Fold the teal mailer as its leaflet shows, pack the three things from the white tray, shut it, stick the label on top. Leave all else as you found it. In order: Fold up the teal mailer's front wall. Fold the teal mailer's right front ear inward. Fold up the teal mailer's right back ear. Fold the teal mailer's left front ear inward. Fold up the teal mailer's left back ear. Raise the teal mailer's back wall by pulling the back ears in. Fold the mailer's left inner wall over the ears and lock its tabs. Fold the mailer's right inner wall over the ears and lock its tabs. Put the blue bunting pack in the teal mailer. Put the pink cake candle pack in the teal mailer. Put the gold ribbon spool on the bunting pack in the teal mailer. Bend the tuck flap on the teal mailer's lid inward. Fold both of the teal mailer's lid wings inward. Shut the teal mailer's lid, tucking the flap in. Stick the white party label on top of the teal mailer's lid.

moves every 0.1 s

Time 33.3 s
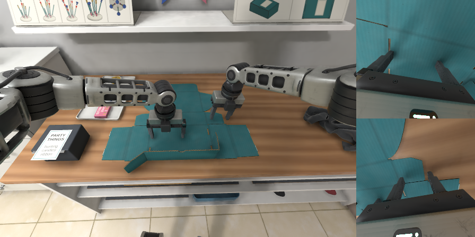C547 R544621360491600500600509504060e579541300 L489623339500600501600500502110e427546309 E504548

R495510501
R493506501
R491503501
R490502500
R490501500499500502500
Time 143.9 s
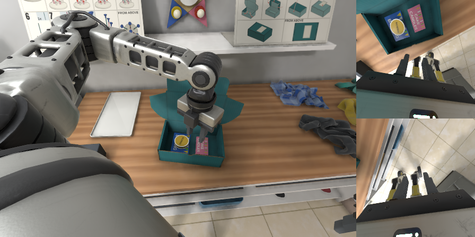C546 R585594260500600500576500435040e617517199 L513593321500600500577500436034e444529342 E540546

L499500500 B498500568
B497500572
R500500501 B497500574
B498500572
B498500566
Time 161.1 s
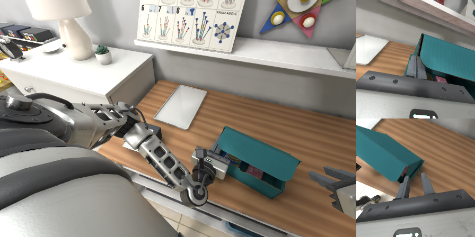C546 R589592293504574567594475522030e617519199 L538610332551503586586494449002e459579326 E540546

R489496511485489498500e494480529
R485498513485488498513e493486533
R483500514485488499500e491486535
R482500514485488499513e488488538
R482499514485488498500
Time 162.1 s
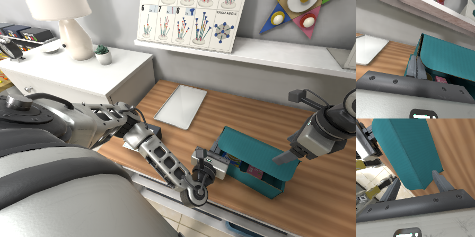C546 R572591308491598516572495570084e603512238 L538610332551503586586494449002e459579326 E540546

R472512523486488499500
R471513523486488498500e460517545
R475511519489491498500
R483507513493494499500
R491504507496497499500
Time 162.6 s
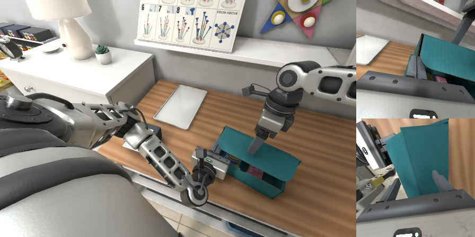C546 R558597318492599492557511581084e586520258 L538610332552503586586494449002e459579326 E540546

R496502504498498499500
R498501503
hold
hold
R500506499502500499494
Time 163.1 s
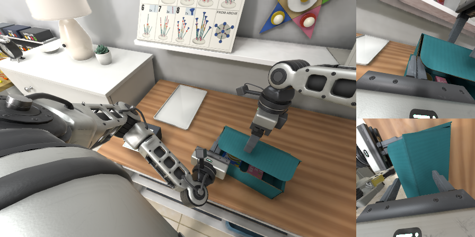C546 R557597320493599490556512582084e583522260 L538610332551503586586494449002e459579326 E540546

R500512498503500499500
R500514498503500498500
R500512499503500498500 L500501500499500500521
R499508499
hold
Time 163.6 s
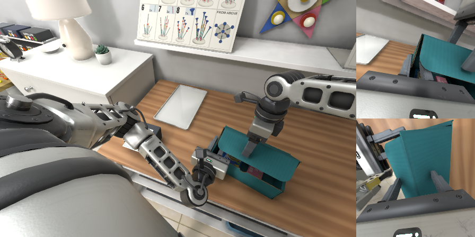C546 R556602319496600495556507583078e584523259 L538610332551504586586494449023e459579326 E540546

L501499500500500500500
L499500499
L493500493499500500500e498499500
L485501488497500501495e492498501
L480500493492502504500e482492506
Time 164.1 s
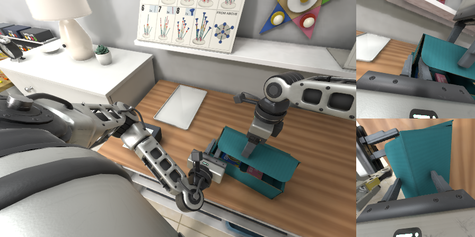C546 R556603319496600495556506583077e584523260 L534611328552508585585493449018e457579326 E540546

L478499501487503506495
L479497507484504507500
L482497510484504508500
L488498512484504508500
L494500512483504508496
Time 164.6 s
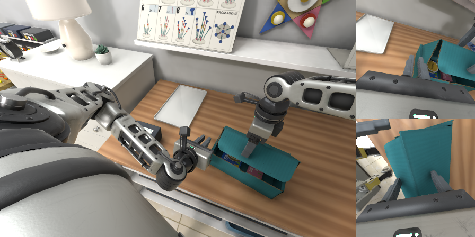C546 R556603319496600495556506583077e585523259 L525609333554539574583489445007e441566332 E540546

L502501512483504508500e488473510
L507503513483504508500e495475509
L509504513483504508500e497477508
L509504512483503508493
L509503511483504508500
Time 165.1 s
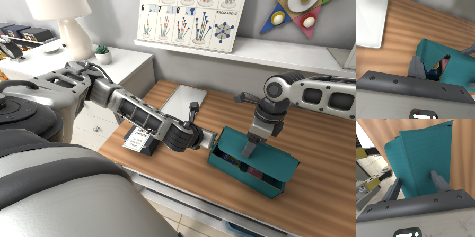C546 R556603319496600495556506583077e585523259 L529611339551567554581484443000e437553337 E540546

L509503512483504508500
L509503512482504508500
L509503511482504508500
L509502510483504508500
L509503509483504508500
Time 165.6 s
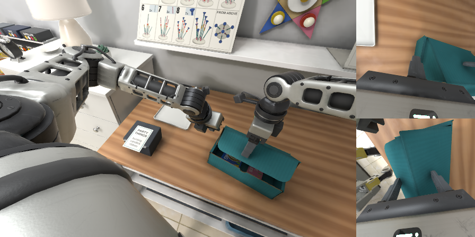C546 R556603319496600495556506583078e585523259 L534612345543587525579477444000e440545340 E540546

L513507507483504508500
L517511504483504508500
L518512501483504508500
L516512500485503507500
L512513500490502505500
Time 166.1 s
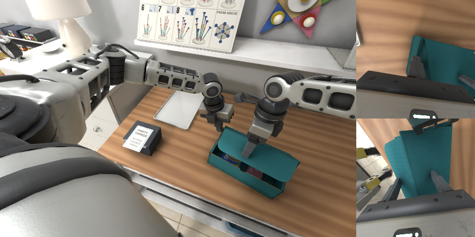C546 R556603319496600495556506583078e584523259 L542617347531595496579472446000e455545342 E540546

L507515500494501503500e516505499
L502515500
R500502500500500500494 L500514500
R501504500503500498500 L499510500
R500505500505500496500
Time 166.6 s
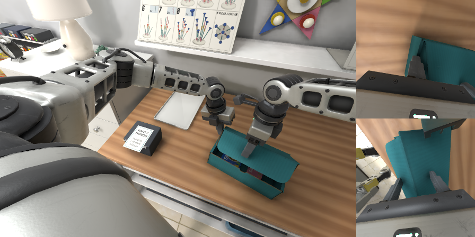C546 R557604319498600498556502583072e585523260 L544621348530595492579470447000e460548342 E540546

R501506501507500495500e501489497
R501506502507500495494
R502505502507500494500
R501505502508500495500
R501505502508500495500
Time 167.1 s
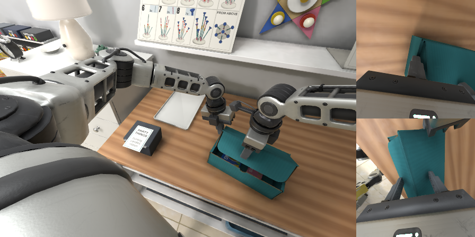C546 R557606320508599512556485582066e585518259 L544621348530595492579470447000e459548342 E540546

R502505502507500495492
R502505502507500495500
R501505502507500495495
R502505502507500495496
R501504502507500496500
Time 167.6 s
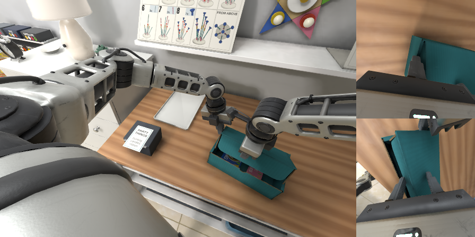C546 R557608320517595526554469579054e583514259 L544621348531595492579470447000e459548342 E540546

R501503502504500497500
hold
hold
hold
R501505501503500498500e501503500
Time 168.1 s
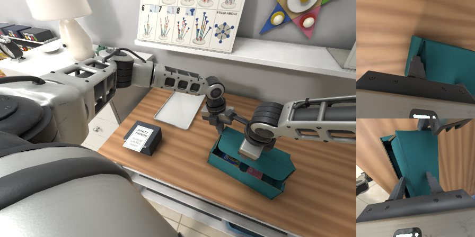C546 R557608320520594528553466578054e582513259 L544621348531595492579470447000e459548342 E540546

R500509500506500496500e501507501
R499512499508500494500e503512501
R499513498509500493500e503517502
R499514498510500493500e503520502
R499514498510500494500e504524501
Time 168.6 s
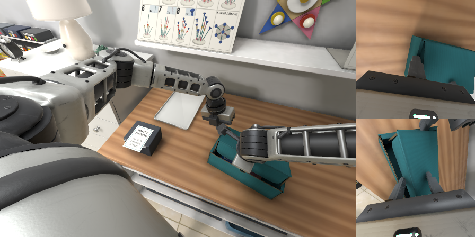C546 R556614318530585543548448571054e584521260 L544621348531595492579470447000e459548342 E540546

R498509497502501499500e508519497
R497504495492501506506
R496502494486501509500
R496500494484500510506
R496500494483500511500
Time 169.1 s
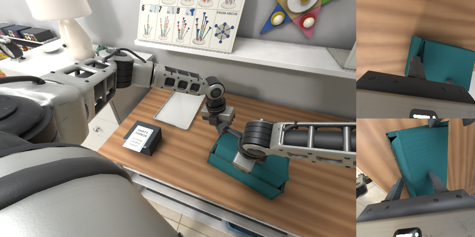C546 R554615316520594528553466577066e587525258 L544621347531595492579470447000e459548342 E540546

R496501495484500512507
R496502495484500511500
R497503497485500510500
R497507497490500507500
R498511498
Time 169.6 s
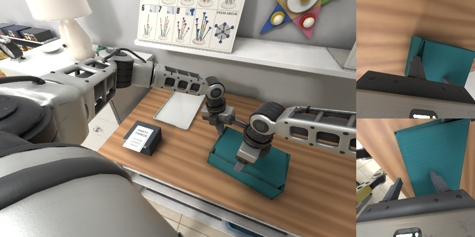C546 R553616314504600506557493582073e588530258 L544621348530595492579470447000e459548342 E540546

R498511498
R499509499
R499509499e498501501
R499510499 L498508500
R499510500 L498501500
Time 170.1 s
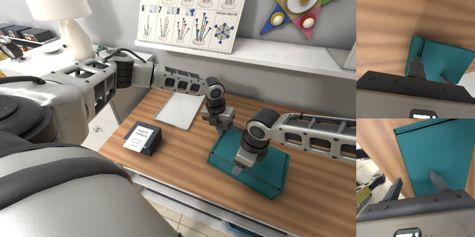C546 R553621313504600506557493582073e587532258 L544621347530595492579470447000e459548342 E540546

R499509500 L498491499501501501500
R500506500 L494477495501502502500
R500504500 L487468490502502504511
L476478480502502507500
R500502500 L467491472503503509519e483488501
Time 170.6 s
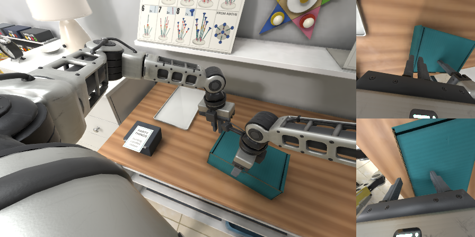C546 R553623313505600506557492582073e587534258 L536611341522597494579478443019e454542343 E540546

R499492500 L462497468503504511500e485490500
R500481499500501501495 L461498467503504511511e485491500
R505476493500507501500 L462498468503504510500
R510479485500513501493 L466497471503504510500
R513487481500517501500e514484488 L473497477502503508500
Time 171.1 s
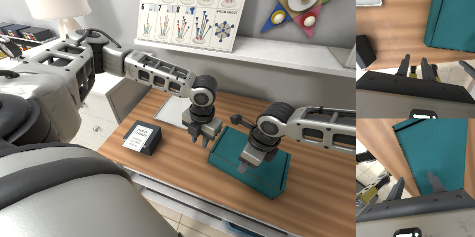C546 R555613309504600506567493574061e591527255 L516608324504600499577496436030e447537342 E540546

R513495479499518501494 L481499483501502506500
R513498478499519501500 L490500492
R514499478500520501493 L497501498
R514499479500520501500
R514499479499519501494
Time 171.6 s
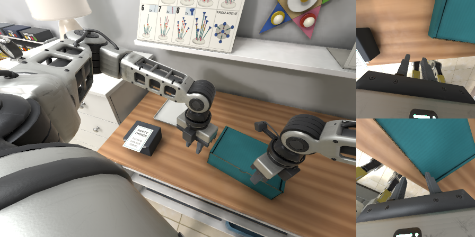C546 R562612297504600504589495545042e599523246 L512609321500600500576500436030e445537342 E540546

R513498478499519501500
R513498478500520501493e511492484
R514498478500520501500 L500500500501500500500
R514499478499519501494
R514499478499519501500
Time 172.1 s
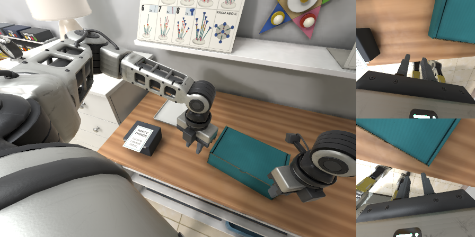C546 R570611285503600502600497509029e606520236 L513609321500600500576500435030e446537342 E540546

R514498478500519500493
R513498479500519500500
R513498479500520501494
R514499478499520501500
R513499478499519501494
